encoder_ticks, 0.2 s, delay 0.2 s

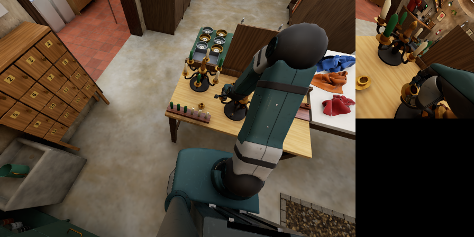R joints 4 38 126 -22 -3, 549 -18 151, 3 -3 -100, 100 -2 3, 21, tips 15 29 124, 24 66 125, 7 65 125. Torso joints 736. Base. Camera -3 184 886, 43 7 -90, 17 -98 0
2090,2478,3481,1794,2013,21,15,29,124,24,66,125,7,65,125,736,0,0,2048

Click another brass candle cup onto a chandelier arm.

2091,2502,3472,1785,2011,6,17,47,118,22,56,122,6,56,122,734,0,0,2048
